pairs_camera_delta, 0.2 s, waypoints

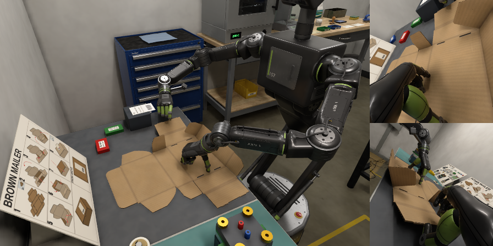R -72 -9 1168, 7 100 6, 7 6 -100, 25, tips 18 19 106, 17 74 107, 6 43 74, -10 40 66, -21 39 59. L 36 165 959, 1 83 56, 88 26 -40, 70, tips 15 14 122, 15 -100 125, 6 -43 74, -10 -40 66, -21 -39 60. Base. Camera 687, -3 -83 -56

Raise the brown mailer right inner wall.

R: position x=+4 y=-4 z=-10 rotation rx=-1.4 ry=+0.2 rz=-0.2 grip=-1 thumb thumb_x=+2 thumb_y=+0 thumb_z=+0 index index_x=+0 index_y=-1 index_z=+0 ring ring_x=+0 ring_y=+0 ring_z=+0 little little_x=+1 little_y=+0 little_z=+0 | L: position x=+3 y=+12 z=+7 rotation rx=-0.2 ry=+0.1 rz=-1.1 grip=-15 thumb thumb_x=+4 thumb_y=-5 thumb_z=+1 index index_x=-1 index_y=+9 index_z=+2 middle middle_x=+0 middle_y=+0 middle_z=+0 ring ring_x=+0 ring_y=+0 ring_z=+0 little little_x=+0 little_y=+0 little_z=+0 | base forward=+0 left=+0 turn_left=+0.0
